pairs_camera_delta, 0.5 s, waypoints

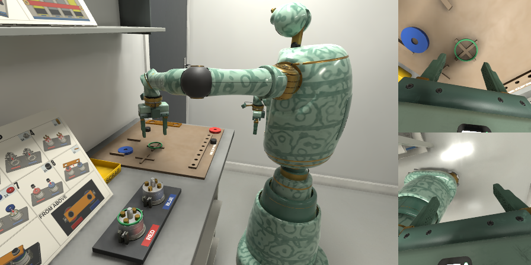R 340 -23 1530, -3 92 39, 22 -38 90, 110. L -180 2 1019, -3 92 38, 93 -12 35, 73. Base. Camera 1331, 3 -92 -39

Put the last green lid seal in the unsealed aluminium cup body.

R: position x=+0 y=+0 z=-1 | L: position x=-4 y=+42 z=+25 rotation rx=+0.4 ry=-1.6 rz=-0.6 | base forward=+0 left=+0 turn_left=+0.0
